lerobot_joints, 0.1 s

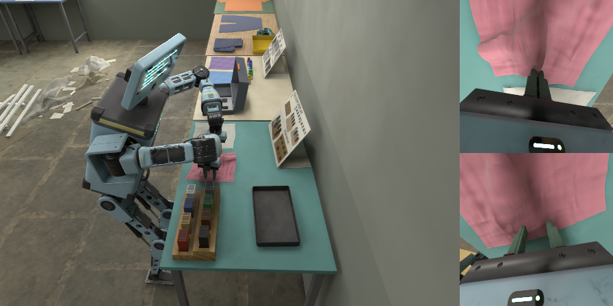R joints 120 -3 -124 101 91 -56 24, 362 34 817, 0 -3 -100, 98 -21 0, 38. L joints 112 51 -114 124 75 -71 -26, 385 225 846, 1 1 -100, -98 19 0, 2. Torso joints 442. Base. Camera 537 -1146 1975, -4 76 -64, 100 4 -2
{"right_j1.pos": 119.6, "right_j2.pos": -2.5, "right_j3.pos": -124.1, "right_j4.pos": 101.5, "right_j5.pos": 91.2, "right_j6.pos": -56.5, "right_j7.pos": 23.6, "right_grip.pos": 34, "left_j1.pos": 112.0, "left_j2.pos": 51.2, "left_j3.pos": -113.5, "left_j4.pos": 123.9, "left_j5.pos": 75.4, "left_j6.pos": -70.8, "left_j7.pos": -25.8, "left_grip.pos": 2, "t1.pos": 441.9, "forward.pos": 0.0, "left.pos": 0.0, "turn_left.pos": 0.0}

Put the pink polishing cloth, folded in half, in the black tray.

{"right_j1.pos": 119.3, "right_j2.pos": -2.6, "right_j3.pos": -124.3, "right_j4.pos": 101.3, "right_j5.pos": 90.9, "right_j6.pos": -56.4, "right_j7.pos": 23.6, "right_grip.pos": 34, "left_j1.pos": 112.0, "left_j2.pos": 51.2, "left_j3.pos": -113.5, "left_j4.pos": 123.9, "left_j5.pos": 75.4, "left_j6.pos": -70.8, "left_j7.pos": -25.8, "left_grip.pos": 0, "t1.pos": 441.9, "forward.pos": 0.0, "left.pos": -0.2, "turn_left.pos": 0.0}
